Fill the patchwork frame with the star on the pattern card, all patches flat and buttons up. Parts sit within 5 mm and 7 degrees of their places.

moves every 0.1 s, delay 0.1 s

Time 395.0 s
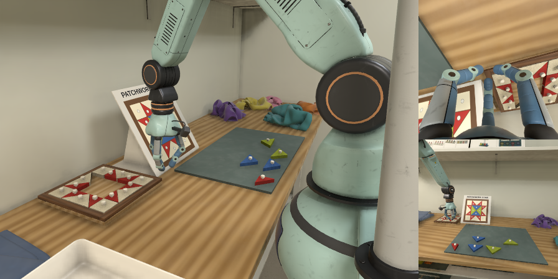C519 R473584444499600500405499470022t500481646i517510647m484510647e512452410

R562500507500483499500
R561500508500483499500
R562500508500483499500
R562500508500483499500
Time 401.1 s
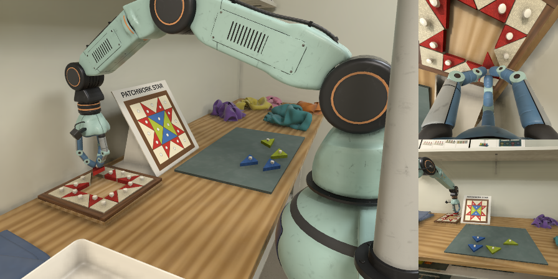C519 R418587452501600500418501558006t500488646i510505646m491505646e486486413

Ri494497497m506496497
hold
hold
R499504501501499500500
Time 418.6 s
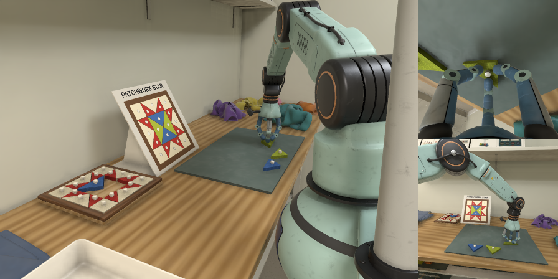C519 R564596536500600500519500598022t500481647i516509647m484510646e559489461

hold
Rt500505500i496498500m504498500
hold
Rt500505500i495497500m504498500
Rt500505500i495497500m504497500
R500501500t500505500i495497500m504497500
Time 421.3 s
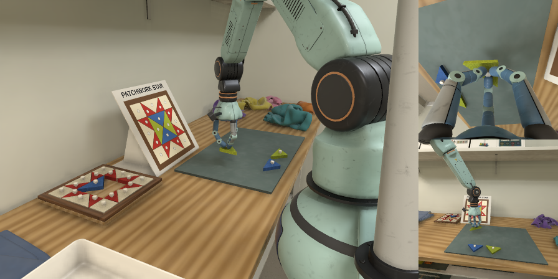C519 R516585484501600500460500592008t500488646i510505646m489507647e532455432

R463500450499484500500
R461500452500485500500
R458500454500485501500
R455500457499485501500
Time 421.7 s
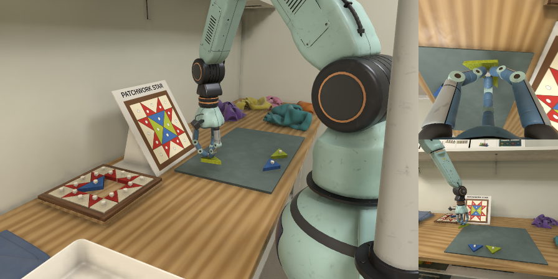C519 R499585463501600501440500580008t500488646i510505646m489507647e524450421

R453500461499485500500
R449500467499485500500
R446501472499485501500
R442501479499484501500
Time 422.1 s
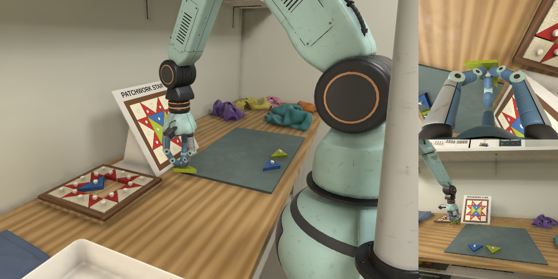C519 R478584446501600501423501564008t500488646i510505646m489507647e514451412

R440500487499484500500
R437500495499485500500
R439501501500486501500
R445503506500486501500
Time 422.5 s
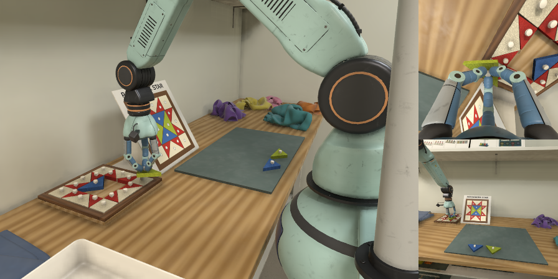C519 R452584441502600500410501545008t500488646i510505646m489507647e502459408

R454505509500488501500t500505498m507495496
R469509508500492501500
R481512506500495501500
R492508503
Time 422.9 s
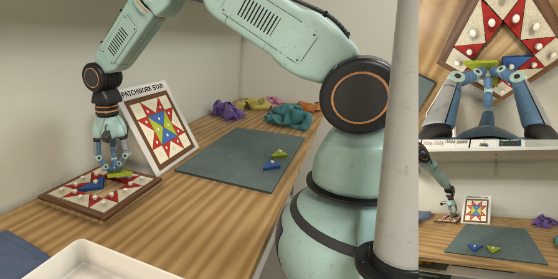C519 R432587444501600500404501528008t500488647i510505646m489506647e492472410

R498503501
hold
hold
R500503499500499501500
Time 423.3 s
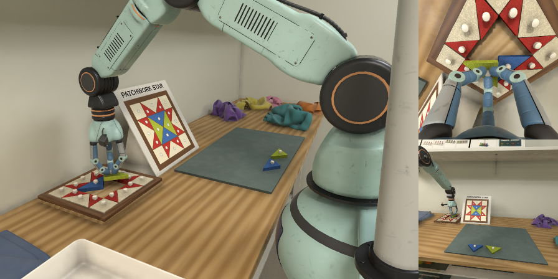C519 R430589444501600500404501527008t500488647i510505646m489506647e491474410

R500506499500497501500
R500509499
R500510499
R500509500
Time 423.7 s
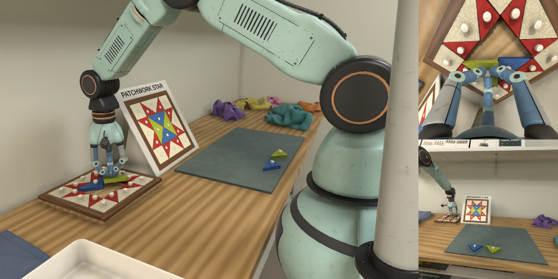C519 R430591444500600500403500524008t500488647i510505646m489506647e490475411

R499507501
R499505501
R499504501
R500503501
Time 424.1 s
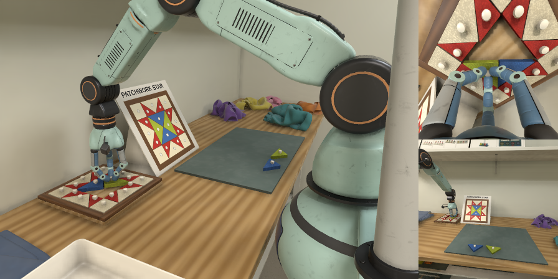C519 R430594444500600500403500524008t500488647i510505646m489506647e489477411

R500503500
hold
hold
R500501500t500504498i496498498m505496497
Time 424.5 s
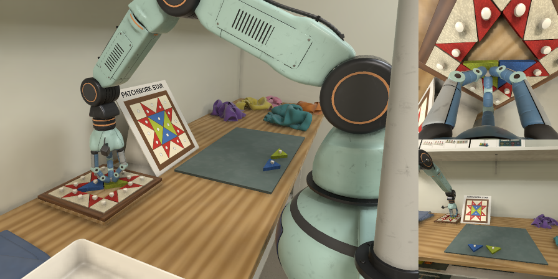C519 R430595445500600500403500524009t500487647i510505647m488506647e489478411

Rt500501499i499499499m502499499
Rt500499500i501501500m499501500
Rt500497500i503502500m497502500
Rt500495500i504503500m496503500
Rt500493500i506504500m494503500
Rt500493500m494503500
Rt500494500i505503500m495503500
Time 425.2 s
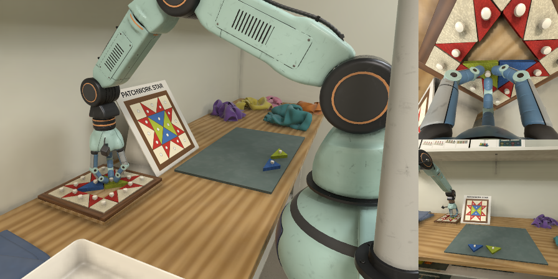C519 R430595444500600500403500524019t500482646i514508646m484509646e489478411

R500499500
R500492500
R501483500t500504499i495497499m504498499
R507480499t500507498i492495497m508495497
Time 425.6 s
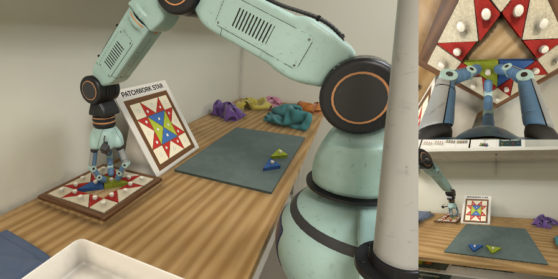C519 R430593444500600500403500524028t500478646i518510646m481511646e489477411

R515481498t500501500i499500500m501499500
R528484498t500502500i497498499m504498499
R542488498t500499501i501501501m499501501
R554493500t500503499i496498499m504498499
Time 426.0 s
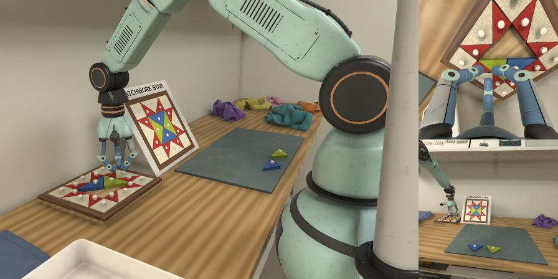C519 R439585444499600500403499524017t500482646i513508645m485508645e495468410

R563498503t500499501i504502502m498501502
R565500508
R564500512
R563500515500501499500
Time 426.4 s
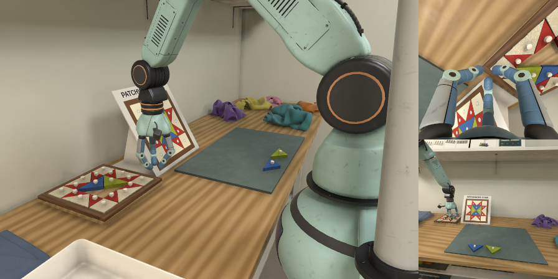C519 R466585445499600500403499524020t500482646i515509646m485509647e508455410

R564500518
R563501522
R560501524
R561500527
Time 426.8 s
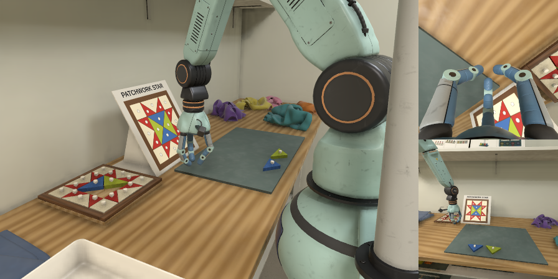C519 R493585453499600500403499525021t500481647i516509647m484509647e520449415

R559500528
R557501530500501499500
R557501533
R556501535
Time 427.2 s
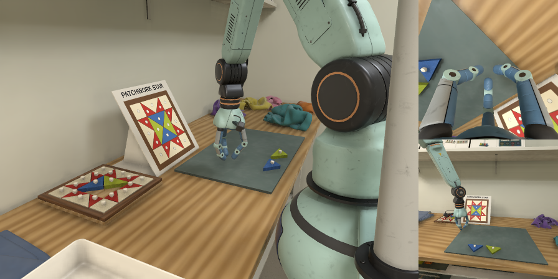C519 R519585465499600500403499526021t500481647i516509647m484509647e533447422

R555501537
R553500539
R553500541
R550501542
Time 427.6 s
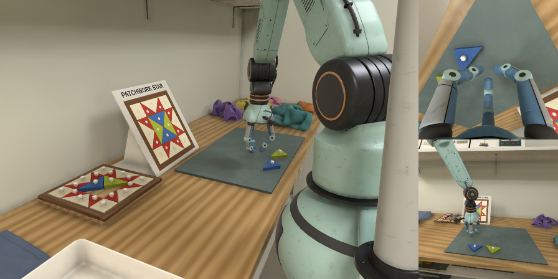C519 R543585480499600500403499526021t500481647i516509647m484509647e545449431

R549501543
R542502540500501499500
R535504535
R524509525
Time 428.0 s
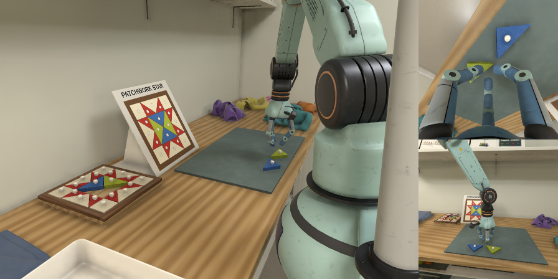C519 R564585497499600499404499527021t500481647i516509647m484509647e556455440

R514512515
R506509507
R501503503
hold
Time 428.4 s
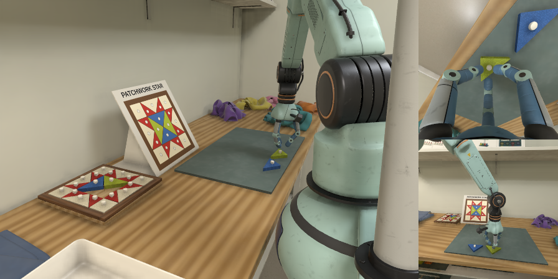C519 R569589502500600500404500527021t500481647i516509647m484509647e560461445

hold
R499506501
R498512502
R498515502
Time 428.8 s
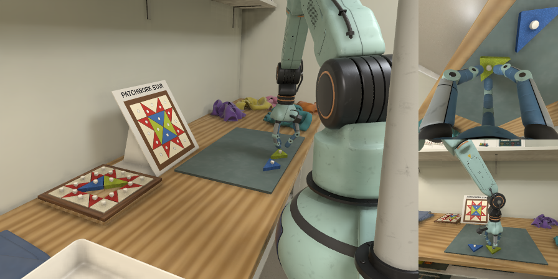C519 R569591503500600500404500527021t500481647i516509647m484509647e560462446

R499513501
R500509500
R500505500
R500502500
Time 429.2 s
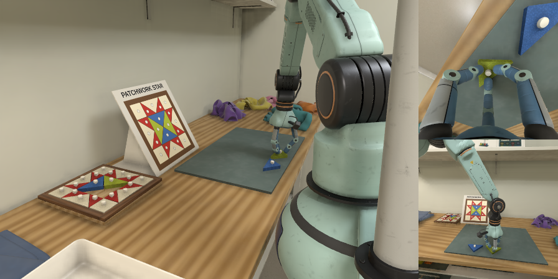C519 R569596503500600500404500527021t500481647i516509647m484509647e560465449

R500501500
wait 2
Rt500505500i495497500m505497500
hold
Rt500505500i495497500m505497500
Rt500505500i495497500m505497500
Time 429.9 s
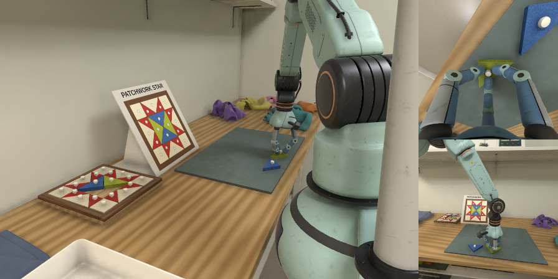C519 R569596503500600500404500527015t500485647i514508647m487508647e560466449

Rt500505500i495497500m505497500
Rt500501500i498499499m502499499
Rt500504498i494496496m506496496
Rt500505496i492495494m508495494
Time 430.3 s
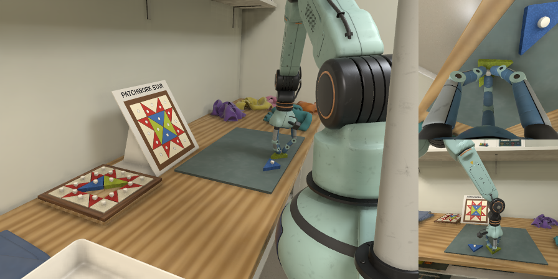C519 R569596503500600500404500527009t500488648i511506648m489506648e560466449

R500496500i492496495
R500488500i493496496m507496496
R497481498500499500500
R492479495500497500500
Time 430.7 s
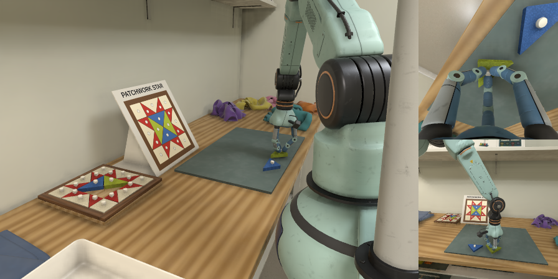C519 R569594503500600500404500527008t500488646i510506646m490505646e560464448

R482482490500494500500
R471485484500490500500
R460489477500486500500
R451494471500483500500
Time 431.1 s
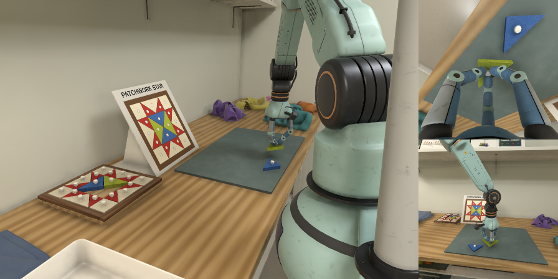C519 R561586499500600500402500518008t500488646i510506646m490505646e556458442

R447498467499482500500
R446499466499482500500
R447500466500481501500
R448500465500481501500
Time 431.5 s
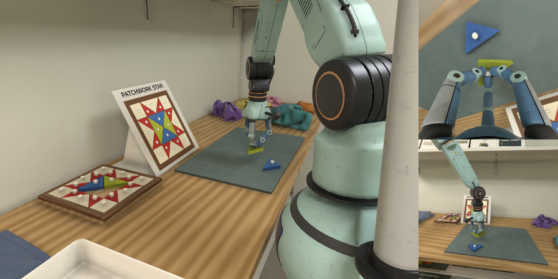C519 R539584486501600500400501492008t500488646i510506646m490505646e544452434

R448500465499482501500
R448500466499482500500
R447500466500481500500
R447500467500482501500
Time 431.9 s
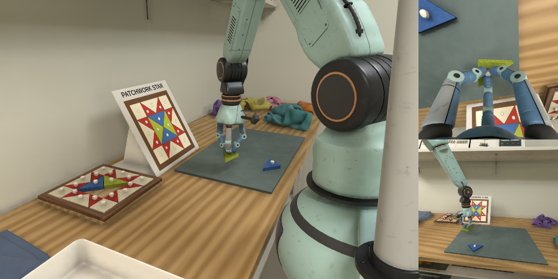C519 R516584472501600500406501465008t500488646i510506646m490505646e532450425

R448500467499482501500
R446500467499481501500
R446500469499482501500
R445500470499482501500
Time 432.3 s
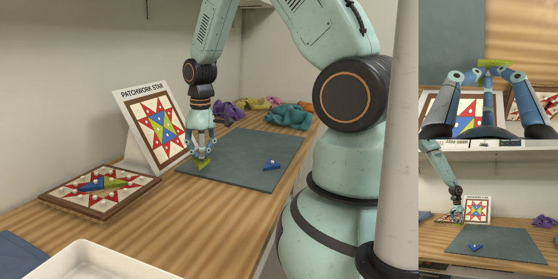C519 R492584458500600501420501440008t500488646i510506646m490505646e521450417

R444500471499482500500
R443500473500481500500
R443500475500482501500
R441500475499482501500
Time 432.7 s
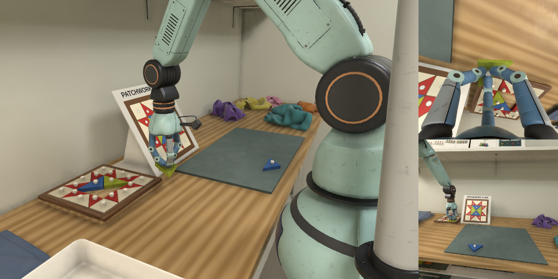C519 R468584445501600501439501421008t500488646i510506646m490505646e510454411

R442501477499482501500
R441501479500481501500
R444501482500483501500
R449503485500485501500
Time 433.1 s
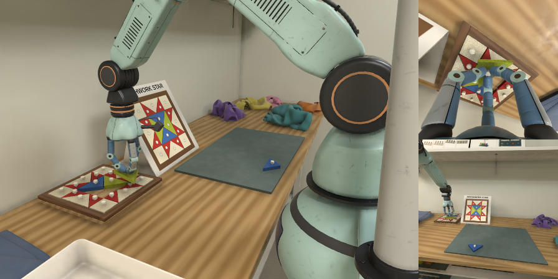C519 R442584436501600500463501407008t500488646i510506646m490505646e498462405

R461507490500488501500
R475511494500492501500
R487510497500496501500
hold
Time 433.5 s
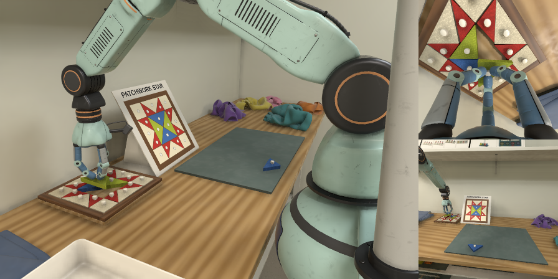C519 R425587431500600501481501402008t500488646i510506646m490505646e489472403

R499502500
hold
hold
R499503500500499500500
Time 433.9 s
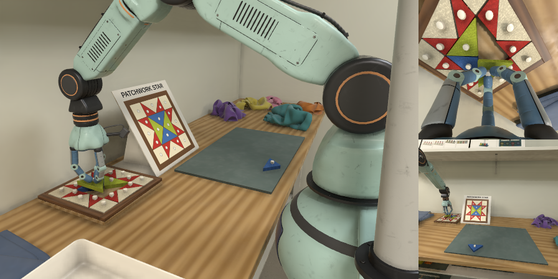C519 R423589431500600501482501402008t500488646i510506646m490505646e488474403

R499507500500498500500
R499510500500498500500
R499511500
R499509500
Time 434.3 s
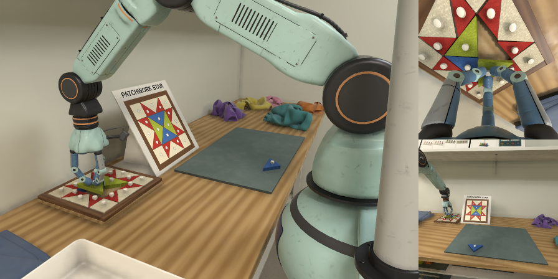C519 R423591431500600501484500401008t500488646i510506646m490505646e487476404

R499507500
R499505501
R499504501
R499503500
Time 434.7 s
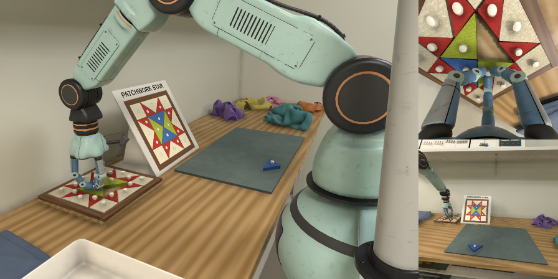C519 R423594431500600501484501401008t500488646i510506646m490505646e486478404

R500503500
hold
hold
R500501500t500503499i497498498m504499498
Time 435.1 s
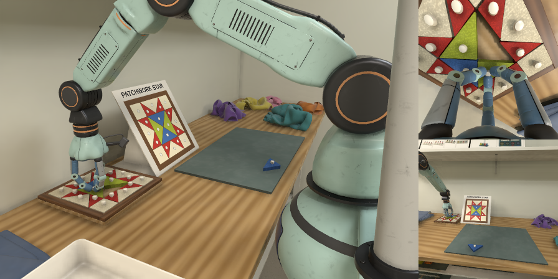C519 R422595431500600501484500401009t500487646i511506646m490506646e485479404

Rt500499500i500499500m501500500
Rt500498500i502501500m498501500
Rt500496500i504502500m496502500
Rt500494500i505503500m494504500
Ri506504500m493504500
Ri506504501m494504501
Rm495503501
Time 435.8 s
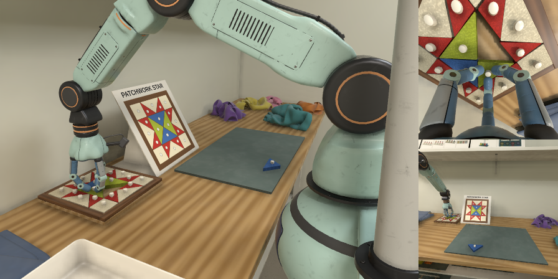C519 R422596431500600501484501401018t500482646i515508646m485508646e485479404

R500496500
R500488500499500499500t500502499i498499499m502499499
R502481501499502499500t500505498i492496497m508496497
R507480503500505500500t500505498
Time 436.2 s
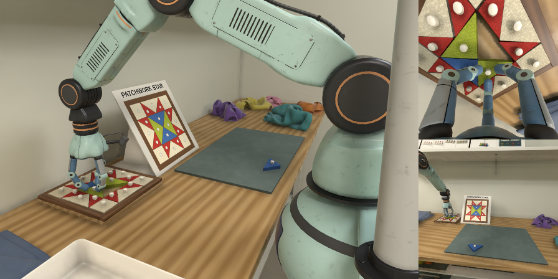C519 R422593431500600500484500401025t500481646i518510647m482510647e486478404

R517482507500511500500t500500501i499500500m501500500
R528485511500518500500t500497502i504502502m496502502
R538490515500525500500
R546495517500530500500
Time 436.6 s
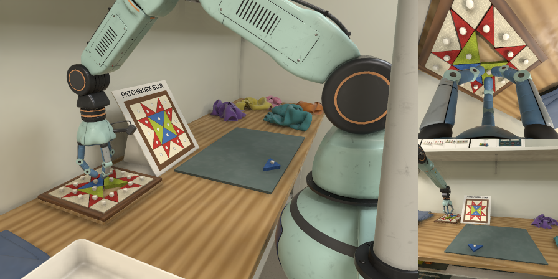C519 R429586434500600500469500405016t500483646i513508645m486508645e492469405

R551499519500533499500t500499500
R551500519500533499500
R550500519500533499500
R551500519500534499500
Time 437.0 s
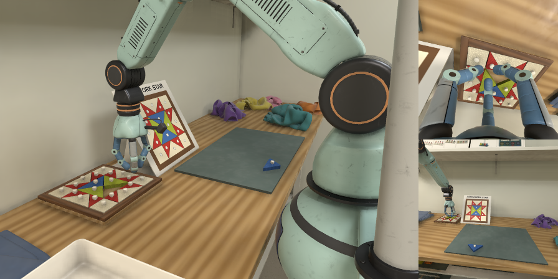C519 R451584441500600500429500430021t500481646i516509646m484509646e502459408

R552500520500534499500
R551499519500534500500
R551499519500534500500
R551500519500533499500
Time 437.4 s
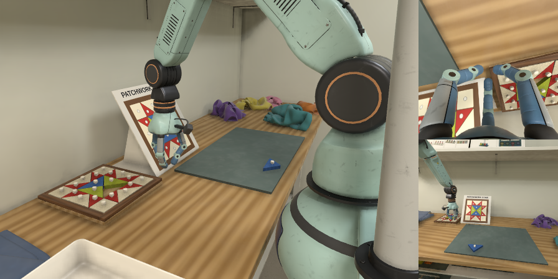C519 R473584449499600500403499474022t500481646i516509646m484509646e513453413

R550501519500533499500
R551500520500533499500
R552500519500533499500
R552500519500534499500
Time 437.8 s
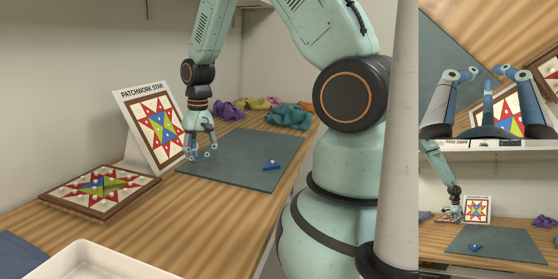C519 R495584457499600499403499524022t500481646i516509646m484509646e523449418

R551500519500534499500
R551500520500534499500
R551500519500534498500
R551500519501533498500
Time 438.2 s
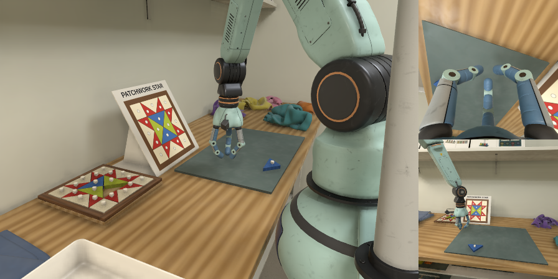C519 R518584465499600499428500569022t500481646i516509646m484509646e534447423

R551500519501533499500
R551500520500534499500
R547501518500531499500
R541502516500527499500
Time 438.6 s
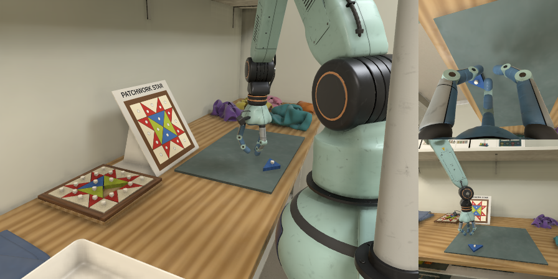C519 R541584473499600499471501596022t500481646i516509646m484509646e545447428

R532506512501521499500
R520511508501514499500
R511511505500507499500
R504505502500502499500
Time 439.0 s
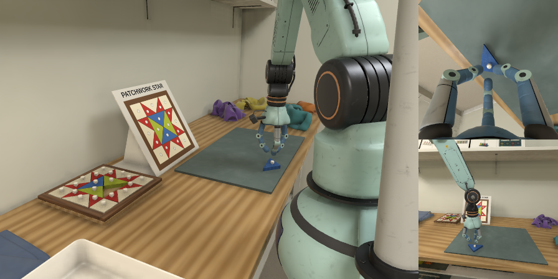C519 R555587478500600500503500600022t500481646i516509646m484509646e552450433

R501501500
hold
R500500499500500500500
hold
